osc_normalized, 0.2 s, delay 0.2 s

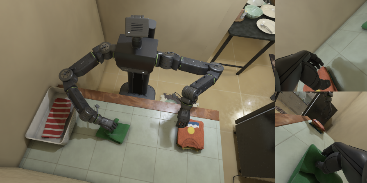R 529 -64 908, 4 29 -96, 13 95 29, 1, tips 16 37 103, 19 53 107, 3 48 106, -11 40 102, -23 41 92. L 453 332 1022, 8 0 -100, -100 4 -8, 40, tips 13 -13 105, 18 -66 105, 3 -66 105, -10 -66 102, -23 -68 92. Base. Camera 760 122 1909, -46 -7 -89, -18 98 2

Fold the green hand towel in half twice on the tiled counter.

[-0.005, -0.005, 0.001, 0.000, 0.000, 0.000, -0.41, -0.012, -0.242, 0.019, 0.015, 0.171, 0.000, 0.002, 0.131, 0.001, -0.002, 0.129, -0.010, 0.023, 0.124, -0.021, 0.000, 0.000, 0.000, 0.000, 0.000, 0.000, -0.01, 0.000, 0.000, 0.000, 0.000, 0.000, 0.000, 0.000, 0.000, 0.000, 0.000, 0.000, 0.000, 0.000, 0.000, 0.000, 0.000, 0.000, 0.000]
